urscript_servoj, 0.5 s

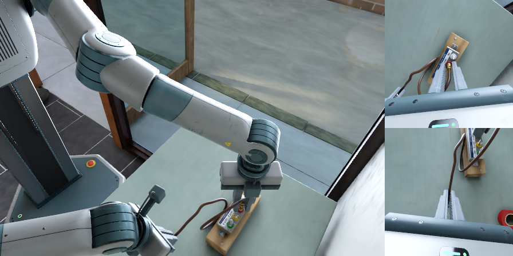R joints 74 16 -86 71 -92 63 -31, 710 43 858, 5 42 -91, 99 -12 0, 6. L joints 90 -20 114 47 73 73 108, 797 220 879, 0 0 -100, 75 66 0, 19. Torso joints 731. Camera 931 -133 1567, -44 51 -74, 75 66 1
servoj([1.2974, 0.2722, -1.5037, 1.2381, -1.5986, 1.0940, -0.5418]) # right
rq_move(242) # right
servoj([1.5712, -0.3544, 1.9934, 0.8134, 1.2729, 1.2658, 1.8827]) # left
rq_move(218) # left
set_torso([0.731])

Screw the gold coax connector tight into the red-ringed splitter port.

servoj([1.2979, 0.2717, -1.5044, 1.2380, -1.5990, 1.0951, -0.5409]) # right
rq_move(254) # right
servoj([1.5709, -0.3542, 1.9946, 0.8111, 1.2699, 1.2648, 1.7374]) # left
rq_move(255) # left
